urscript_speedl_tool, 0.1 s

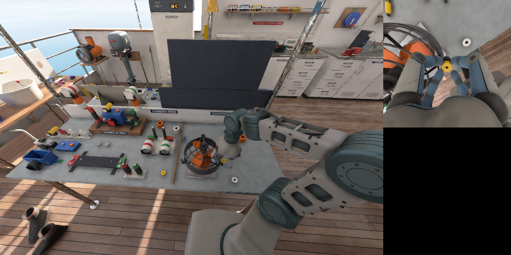R 162 562 336, 0 100 0, 8 0 -100, 33, tips 0 -26 157, 26 0 158, 0 26 158, -26 0 158. Base. Head 9 45. Camera 737, 0 71 71, 100 0 0

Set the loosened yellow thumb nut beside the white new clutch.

speedl(in_tool([0.003, 0.000, 0.013, 0.00, 0.00, 0.00]), a=5)
rq_move(203)
set_thumb([0.000, 0.000, 0.000])
set_index([0.000, 0.000, 0.000])
set_middle([0.000, 0.000, 0.000])
set_ring([0.000, 0.000, 0.000])
set_base([0.000, 0.000, 0.00])
set_head([0.00, 0.00])
